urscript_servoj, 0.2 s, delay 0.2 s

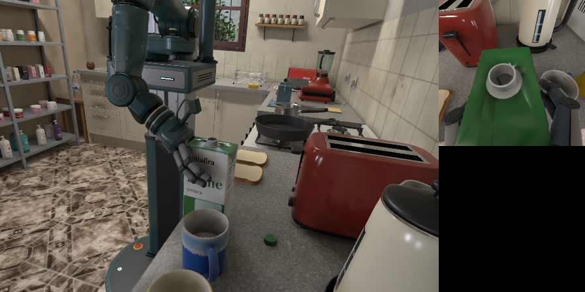R joints -67 62 63 106 89 54 -75, 422 346 145, 3 82 -58, 100 -5 -2, 76, tips 0 -45 122, 10 47 123, -10 44 123. Torso joints 907. Camera 865 476 376, -90 -24 -37, -28 96 6
servoj([-1.1758, 1.0822, 1.0922, 1.8526, 1.5595, 0.9462, -1.3071])
rq_move(72)
set_thumb([0.000, -0.045, 0.122])
set_index([0.010, 0.047, 0.123])
set_middle([-0.010, 0.044, 0.123])
set_torso([0.907])

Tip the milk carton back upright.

servoj([-1.1106, 1.1515, 0.9719, 1.9720, 1.4281, 0.9722, -1.3086])
rq_move(25)
set_thumb([0.000, -0.058, 0.122])
set_index([0.010, 0.057, 0.123])
set_middle([-0.010, 0.058, 0.123])
